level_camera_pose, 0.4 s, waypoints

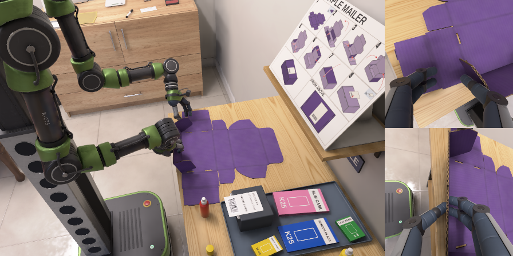R -135 900 833, 31 80 52, 89 -43 13, 0, tips 0 -9 144, 12 6 146, -12 4 145. L -102 899 1033, 35 91 -21, -35 -8 -93, 44, tips 0 31 146, 12 -30 146, -12 -30 146. Base. Camera 945, -5 68 73, 100 8 0
R466725458531580552589457513000t500500500i500500500m500500500 L474725508535591479465492407044t500500500i500500500m500500500 B500500500

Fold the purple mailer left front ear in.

R466725458530580552590457513000t500522489i500481490m500484491 L474725502530592473490475404045t500501499
